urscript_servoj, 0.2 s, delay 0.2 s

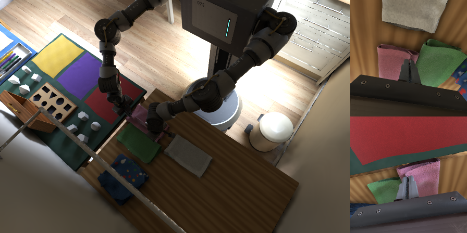R joints 82 21 -110 65 -59 6 46, 618 -212 843, 4 13 -99, -100 0 -4, 4. L joints 81 -8 -117 45 -58 14 58, 619 2 844, 4 -13 -99, 100 0 4, 3. Torso joints 798. Base. Camera 775 355 1949, -25 -28 -93, -61 79 -8
servoj([1.4242, 0.3734, -1.9161, 1.1346, -1.0311, 0.1047, 0.7999]) # right
rq_move(246) # right
servoj([1.4210, -0.1375, -2.0365, 0.7784, -1.0083, 0.2362, 1.0194]) # left
rq_move(248) # left
set_torso([0.798])
set_base([0.000, 0.000, 0.0000])

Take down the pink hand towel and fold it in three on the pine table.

servoj([1.3763, 0.3488, -1.9267, 1.0524, -0.9673, 0.0985, 0.7494]) # right
rq_move(250) # right
servoj([1.3652, -0.1747, -2.0786, 0.6584, -0.9513, 0.2544, 0.9705]) # left
rq_move(247) # left
set_base([0.000, 0.000, -0.0002])
